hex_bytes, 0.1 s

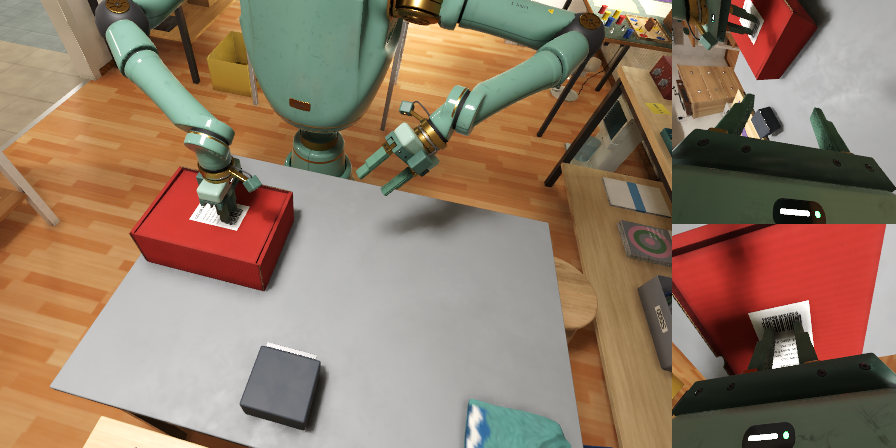R -204 659 541, 0 100 -1, -23 -1 -97, 27. L 114 535 536, -68 71 -20, 68 71 19, 79. Base. Camera 784, 5 79 62, 100 -6 0

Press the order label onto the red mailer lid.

81C8067CD800800800C0280080080080080080048C800800800
